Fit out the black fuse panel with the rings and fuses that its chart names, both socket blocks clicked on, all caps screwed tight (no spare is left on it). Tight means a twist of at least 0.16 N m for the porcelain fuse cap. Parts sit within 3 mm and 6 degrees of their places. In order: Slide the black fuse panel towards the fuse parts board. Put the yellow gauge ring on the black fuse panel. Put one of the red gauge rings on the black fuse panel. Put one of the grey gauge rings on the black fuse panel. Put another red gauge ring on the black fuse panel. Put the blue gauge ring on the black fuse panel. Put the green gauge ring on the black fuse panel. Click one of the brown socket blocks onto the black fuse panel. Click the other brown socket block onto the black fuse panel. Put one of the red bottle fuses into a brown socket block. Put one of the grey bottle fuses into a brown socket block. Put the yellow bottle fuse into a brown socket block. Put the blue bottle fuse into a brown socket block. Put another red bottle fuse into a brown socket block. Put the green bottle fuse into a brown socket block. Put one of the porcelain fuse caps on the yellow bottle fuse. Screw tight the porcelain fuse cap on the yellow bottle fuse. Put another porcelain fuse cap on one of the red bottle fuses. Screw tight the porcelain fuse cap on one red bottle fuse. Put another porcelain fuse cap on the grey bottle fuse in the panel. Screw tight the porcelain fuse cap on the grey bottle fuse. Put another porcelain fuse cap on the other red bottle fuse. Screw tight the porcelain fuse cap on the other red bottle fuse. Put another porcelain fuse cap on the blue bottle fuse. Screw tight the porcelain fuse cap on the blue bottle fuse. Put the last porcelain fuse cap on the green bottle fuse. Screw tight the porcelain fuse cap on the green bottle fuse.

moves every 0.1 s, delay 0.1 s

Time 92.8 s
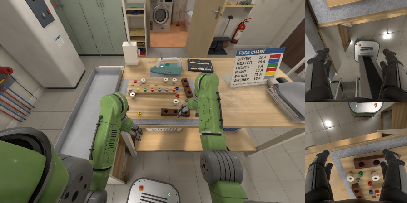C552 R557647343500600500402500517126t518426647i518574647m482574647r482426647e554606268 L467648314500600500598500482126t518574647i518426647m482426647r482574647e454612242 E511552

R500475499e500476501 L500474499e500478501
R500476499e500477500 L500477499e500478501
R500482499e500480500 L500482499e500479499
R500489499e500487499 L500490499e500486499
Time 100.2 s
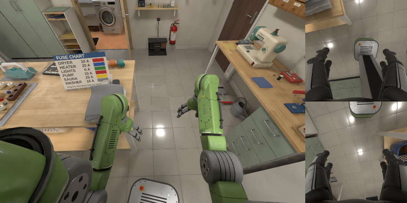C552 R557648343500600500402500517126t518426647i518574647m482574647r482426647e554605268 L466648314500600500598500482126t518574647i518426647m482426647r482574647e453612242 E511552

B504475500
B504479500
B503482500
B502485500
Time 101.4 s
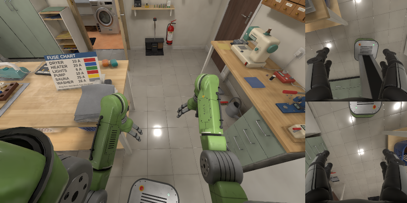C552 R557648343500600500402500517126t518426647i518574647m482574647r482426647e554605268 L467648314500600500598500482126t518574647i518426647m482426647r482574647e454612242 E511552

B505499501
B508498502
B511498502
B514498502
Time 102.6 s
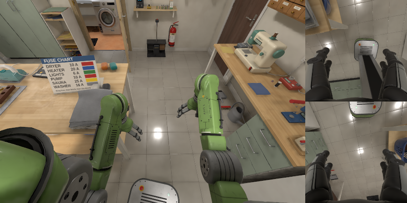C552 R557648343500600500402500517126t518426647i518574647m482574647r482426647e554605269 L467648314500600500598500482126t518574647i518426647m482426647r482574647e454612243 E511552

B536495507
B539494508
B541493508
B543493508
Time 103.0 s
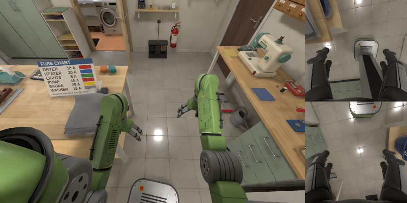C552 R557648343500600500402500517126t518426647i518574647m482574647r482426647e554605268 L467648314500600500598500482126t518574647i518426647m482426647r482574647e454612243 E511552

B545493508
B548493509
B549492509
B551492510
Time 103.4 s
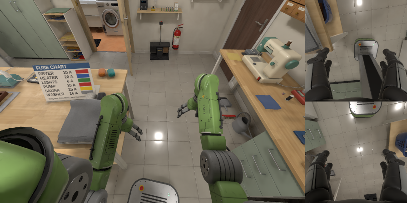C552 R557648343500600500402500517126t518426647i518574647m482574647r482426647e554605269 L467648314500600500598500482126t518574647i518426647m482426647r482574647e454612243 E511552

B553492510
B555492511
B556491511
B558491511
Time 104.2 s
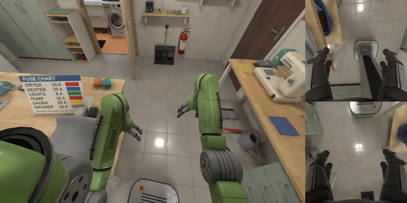C552 R557648343500600500402500517126t518426647i518574647m482574647r482426647e554605268 L467648314500600500598500482126t518574647i518426647m482426647r482574647e454612243 E511552

B564490512
B565490512
B565490512
B567490513
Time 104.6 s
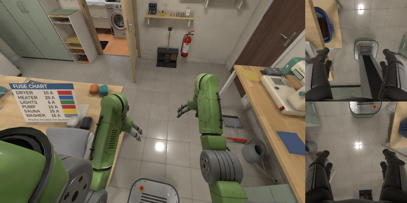C552 R557648343500600500402500517126t518426647i518574647m482574647r482426647e554605268 L467648314500600500598500482126t518574647i518426647m482426647r482574647e454612243 E511552

B567490513
B567490513
B568489513
B569489513
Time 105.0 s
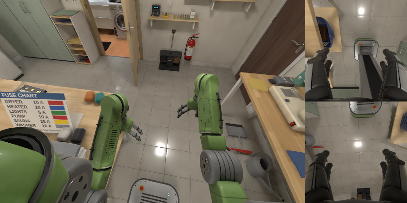C552 R557648343500600500402500517126t518426647i518574647m482574647r482426647e554605268 L467648314500600500598500482126t518574647i518426647m482426647r482574647e454612242 E511552

B568489513
B568490513
B568490513
B568490513
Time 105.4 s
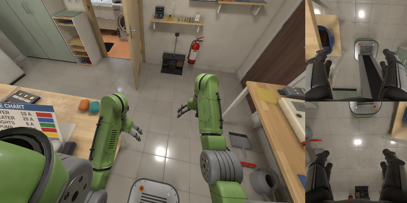C552 R557648343500600500402500517126t518426647i518574647m482574647r482426647e554605268 L466648314500600500598500482126t518574647i518426647m482426647r482574647e454612242 E511552

B568490513
B568490512
B567489512
B566489512
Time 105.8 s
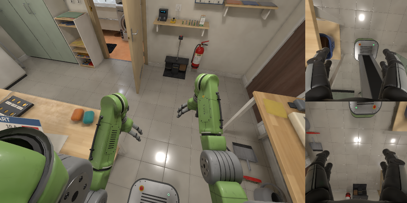C552 R557648343500600500402500517126t518426647i518574647m482574647r482426647e554605268 L467648314500600500598500482126t518574647i518426647m482426647r482574647e454612243 E511552

B565490513
B565490513
B563490512
B563490512
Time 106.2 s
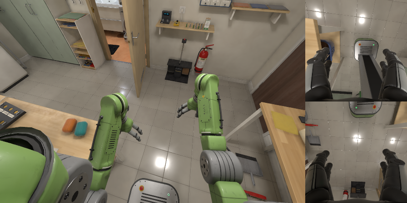C552 R557648343500600500402500517126t518426647i518574647m482574647r482426647e554605268 L466648314500600500598500482126t518574647i518426647m482426647r482574647e454612242 E511552

B562491511
B560491511
B559491511
B557491511
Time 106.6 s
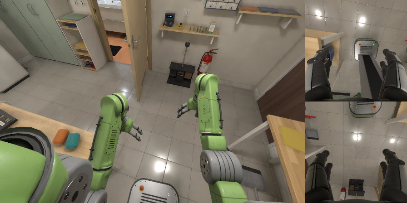C552 R557648343500600500402500517126t518426647i518574647m482574647r482426647e554605268 L467648314500600500598500482126t518574647i518426647m482426647r482574647e454612242 E511552

B556491511
B554492510
B552492510
B550492510
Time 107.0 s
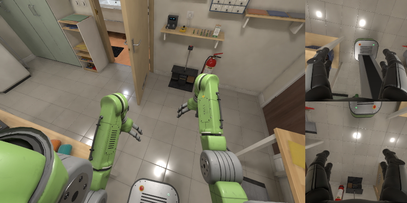C552 R557648343500600500402500517126t518426647i518574647m482574647r482426647e554605268 L466648314500600500598500482126t518574647i518426647m482426647r482574647e454612242 E511552

B549492510
B547493509
B545493508
B543493508
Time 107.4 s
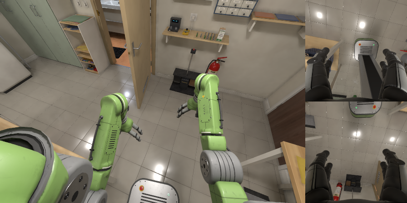C552 R557648343500600500402500517126t518426647i518574647m482574647r482426647e554605268 L466648314500600500598500482126t518574647i518426647m482426647r482574647e454612242 E511552

B540494508
B538494507
B536494506
B533494506
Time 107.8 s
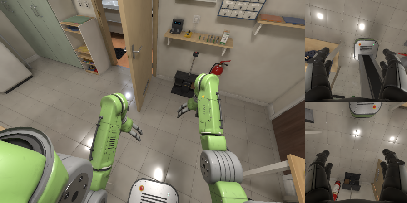C552 R557648342500600500402500517126t518426647i518574647m482574647r482426647e554605268 L466648314500600500598500482126t518574647i518426647m482426647r482574647e454611242 E511552

B531495506
B528496506
B526496505
B524496504
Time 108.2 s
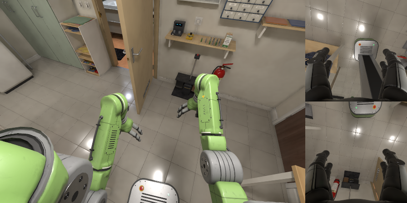C552 R557648342500600500402500517126t518426647i518574647m482574647r482426647e554605268 L466648314500600500598500482126t518574647i518426647m482426647r482574647e454611242 E511552

B521497504
B518498504
B515498503
B513497502
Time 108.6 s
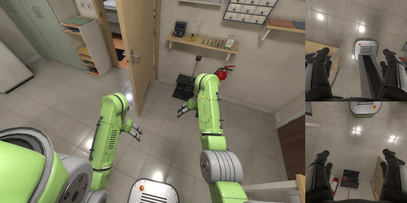C552 R557648342500600500402500517126t518426647i518574647m482574647r482426647e554605267 L466648314500600500598500482126t518574647i518426647m482426647r482574647e454611242 E511552

B510498502
B507499502
B504500501
hold
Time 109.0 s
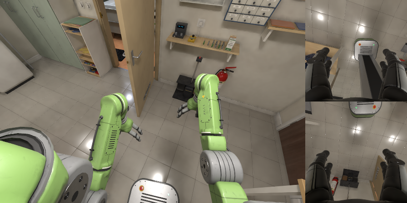C552 R557648342500600500402500517126t518426647i518574647m482574647r482426647e554605268 L466648314500600500598500482126t518574647i518426647m482426647r482574647e454611242 E511552

hold
hold
hold
hold
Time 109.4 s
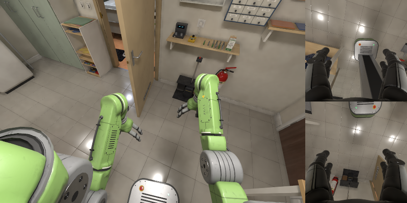C552 R557648342500600500402500517126t518426647i518574647m482574647r482426647e554605268 L467648314500600500598500482126t518574647i518426647m482426647r482574647e454612242 E511552

hold
B501500501
B504501503
B507502506
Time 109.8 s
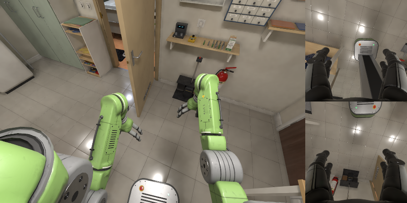C552 R557648343500600500402500517126t518426647i518574647m482574647r482426647e554605268 L467648314500600500598500482126t518574647i518426647m482426647r482574647e454612243 E511552

B511504509
B515505513
B519506516
B523506519
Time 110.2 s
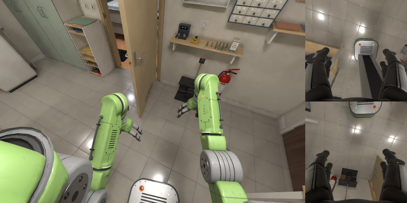C551 R557648343500600500402500517126t518426647i518574647m482574647r482426647e554605269 L466648314500600500598500482126t518574647i518426647m482426647r482574647e454612244 E511552

B526508522
B529509525
B533510529
B536511531
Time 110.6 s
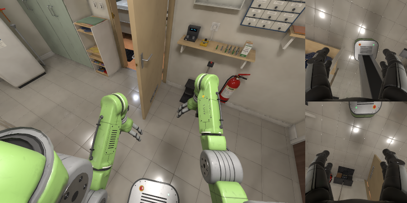C552 R557648343500600500402500517126t518426647i518574647m482574647r482426647e554605269 L466648314500600500598500482126t518574647i518426647m482426647r482574647e454612243 E511552

B539513534
B542514536
B546515539
B548515541
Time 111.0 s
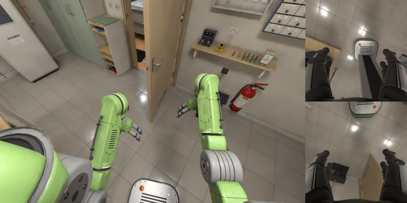C552 R557648343500600500402500517126t518426647i518574647m482574647r482426647e554605269 L466648314500600500598500482126t518574647i518426647m482426647r482574647e454612243 E511552

B550516543
B552517545
B554519547
B557519550
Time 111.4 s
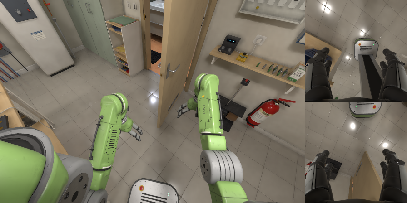C552 R557648343500600500402500517126t518426647i518574647m482574647r482426647e554605268 L466648314500600500598500482126t518574647i518426647m482426647r482574647e454612243 E511552

B559520551
B560520552
B562521553
B563521555
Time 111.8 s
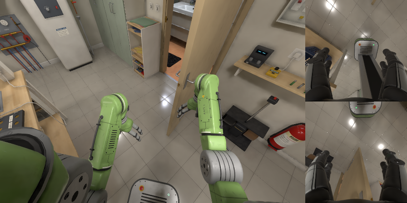C552 R557648343500600500402500517126t518426647i518574647m482574647r482426647e554605269 L466648314500600500598500482126t518574647i518426647m482426647r482574647e454612243 E511552

B564522555
B565523556
B565523556
B566523558
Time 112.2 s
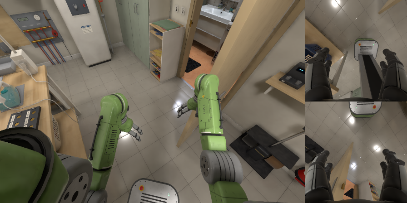C552 R557648343500600500402500517126t518426647i518574647m482574647r482426647e554605268 L466648314500600500598500482126t518574647i518426647m482426647r482574647e453612242 E511552

B566522558
B566522557
B566522557
B565523556
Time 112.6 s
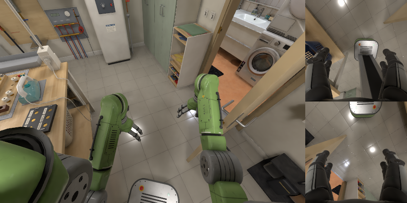C552 R557648343500600500402500517126t518426647i518574647m482574647r482426647e554605268 L466648314500600500598500482126t518574647i518426647m482426647r482574647e454612242 E511552

B565523556
B564522555
B563521555
B561521554
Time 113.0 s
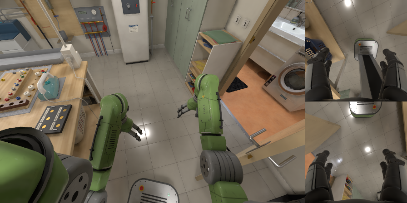C552 R557648343500600500402500517126t518426647i518574647m482574647r482426647e554605268 L466648314500600500598500482126t518574647i518426647m482426647r482574647e454612242 E511552

B560520552
B558519550
B556519549
B554519547
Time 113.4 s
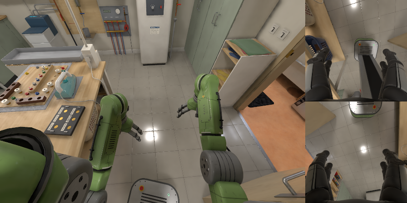C552 R557648342500600500402500517126t518426647i518574647m482574647r482426647e554605268 L466648314500600500598500482126t518574647i518426647m482426647r482574647e454611242 E511552

B552517545
B550516543
B547515541
B545515538
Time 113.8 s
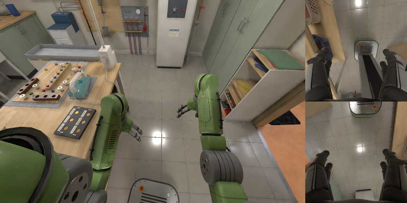C552 R557648342500600500402500517126t518426647i518574647m482574647r482426647e554605267 L467648314500600500598500482126t518574647i518426647m482426647r482574647e454611242 E511552

B541513535
B538512533
B535511530
B532510528
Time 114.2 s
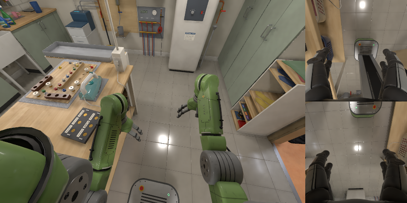C552 R557648342500600500402500517126t518426647i518574647m482574647r482426647e554605267 L467648313500600500598500482126t518574647i518426647m482426647r482574647e454611241 E511552

B529509524
B525508522
B522507518
B518505515
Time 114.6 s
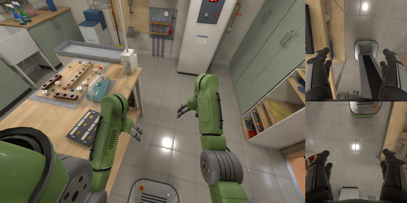C552 R557648342500600500402500517126t518426647i518574647m482574647r482426647e554605267 L467648314500600500598500482126t518574647i518426647m482426647r482574647e454611242 E511552

B514504512
B510503509
B506502506
hold
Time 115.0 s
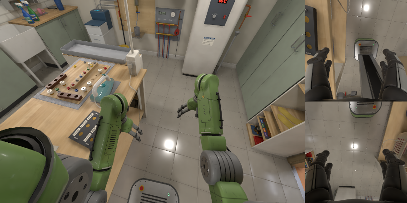C552 R557648342500600500402500517126t518426647i518574647m482574647r482426647e554605267 L467648313500600500598500482126t518574647i518426647m482426647r482574647e454611241 E511552

hold
hold
L502501510t500495500i500505500m500505500r500495500
L503503524500499500500
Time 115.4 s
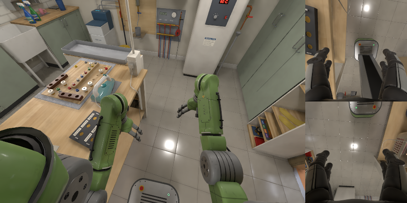C552 R557648343500600500402500517126t518426647i518574647m482574647r482426647e554605268 L467648314500600500598500482126t518574647i518426647m482426647r482574647e454612242 E511552

L503507540500491500500t500496500i500504500m500504500r500495500
L500510550500482500500t500493502i500510503m500510503r500490503
L493512554501473500500t500499500i500501500m500501500r500499500
L484514551501467500500t500496501i500508502m500508502r500492502e503511545
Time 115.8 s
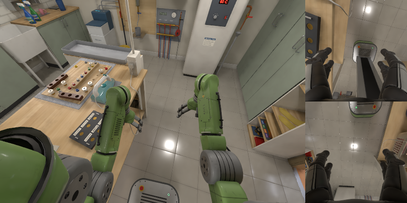C552 R557648343500600500402500517126t518426647i518574647m482574647r482426647e554605268 L467651328500600499600500494118t518567647i518433647m482433647r482566647e457614257 E511552

Re500499500 L472519539502463500500t500490502i500518502m500518502r500482502e498509532
L462522525502461500500t500502499i500496498m500496498r500504498
L455524505502460500500i500490497m500490497e491514500
L451525490502461501500r500513497
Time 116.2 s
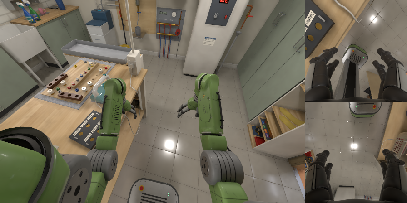C552 R557647342500600500402500517126t518426647i518574647m482574647r482426647e554604267 L457658345500600499591501542100t518561649i518445649m482445649r482555649e456617271 E511552

L451527481501462501500i500495499m500495499
L453527479501464501500
L463523478500471501500
L475517479500479501500
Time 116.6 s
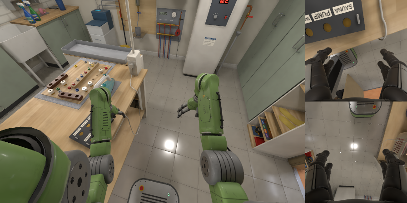C552 R557647343500600500402500517126t518426647i518574647m482574647r482426647e554604268 L438669340500600500557500582120t518568647i518432647m482432647r482568647e453624266 E511552

L488509486500489501500
hold
hold
hold
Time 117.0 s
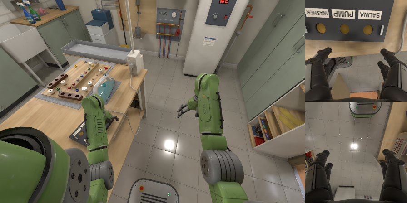C552 R557647343500600500402500517126t518426647i518574647m482574647r482426647e554604268 L431674334500600500540500592120t518568646i518432647m482432647r482568647e453627262 E511552

hold
hold
L500499498
hold
hold
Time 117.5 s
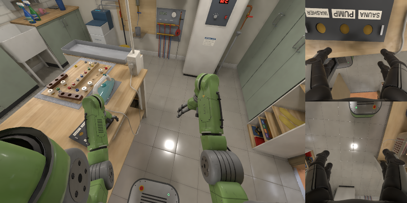C552 R557647343500600500402500517126t518426647i518574647m482574647r482426647e554604268 L431674334500600500540500592120t518568646i518432647m482432647r482568647e453627262 E511552

L500499499
hold
L500501499
L499508498
L497516497
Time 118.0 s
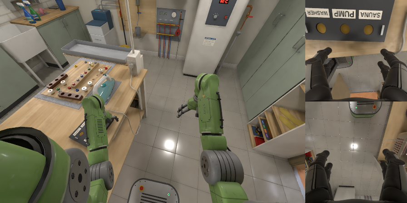C552 R557647343500600500402500517126t518426647i518574647m482574647r482426647e554604268 L431674334500600500540500592120t518568646i518432647m482432647r482568646e453627262 E511552

L498521497
L499520499
L500515499
L500511499
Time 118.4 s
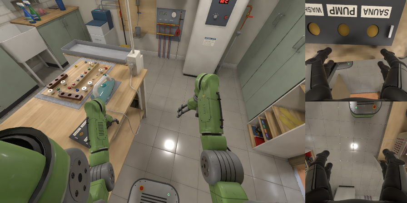C552 R557647343500600500402500517126t518426647i518574647m482574647r482426647e554604268 L430682334500600500540500592120t518568646i518432647m482432647r482568646e453630261 E511552

hold
hold
L497499500
L494499502
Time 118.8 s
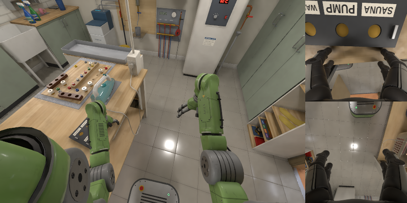C552 R557647343500600500402500517126t518426647i518574647m482574647r482426647e554604268 L430684334500600500540500592120t518568646i518432647m482432647r482568646e453631260 E511552

L491499503
L490499503
L487500502
L482499503500499501500
